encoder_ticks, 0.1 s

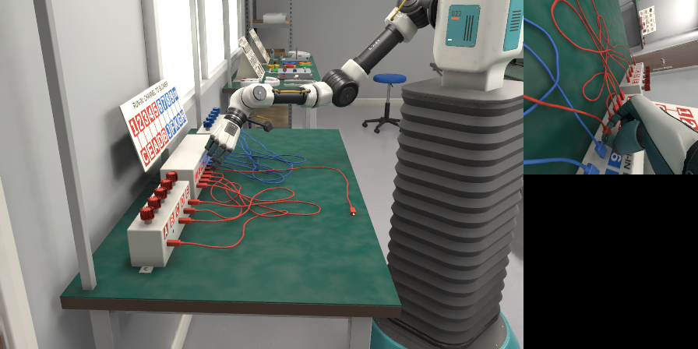R joints 33 25 63 44 -54 -79, 626 -429 49, 42 -36 -84, 64 77 -1, 2, tips 16 37 124, 15 62 126, 7 45 62, -11 43 56, -22 42 51. Torso joints 387. Base. Camera 1369 654 507, -61 -71 -35, -76 66 -1
2421,2330,2762,2546,1435,1145,2,16,37,124,15,62,126,7,45,62,-11,43,56,-22,42,51,387,0,0,2048

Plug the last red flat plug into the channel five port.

2420,2331,2764,2549,1432,1146,0,17,36,124,15,63,126,7,45,62,-10,43,56,-21,41,51,387,0,0,2048
